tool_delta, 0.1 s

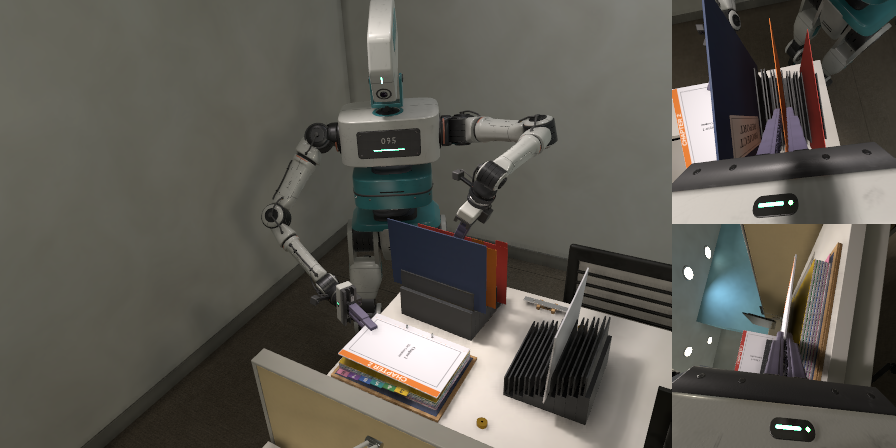R -11 1081 1259, 51 2 -86, -7 100 -2, 3. L 253 877 1363, -29 91 29, 62 -5 78, 11. Base. Camera 1891, -5 50 87, 99 11 0

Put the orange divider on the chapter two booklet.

R499499500501500500515 L500500501500500500489 B500500500
